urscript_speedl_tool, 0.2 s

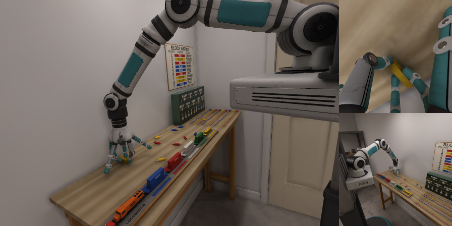R -221 349 670, 1 100 0, -78 1 63, 30, tips 0 -22 147, 110 -36 132, 14 18 147, -15 19 147, -112 -36 130. Base. Camera 370, -2 24 97, 100 9 0

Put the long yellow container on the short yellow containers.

speedl(in_tool([-0.001, 0.001, -0.043, 0.00, 0.00, 0.00]), a=5)
rq_move(231)
set_thumb([0.000, 0.000, 0.000])
set_index([0.000, 0.000, 0.005])
set_middle([0.000, 0.000, 0.000])
set_ring([0.000, 0.000, 0.000])
set_little([0.010, 0.000, 0.005])
set_base([0.000, 0.000, 0.00])
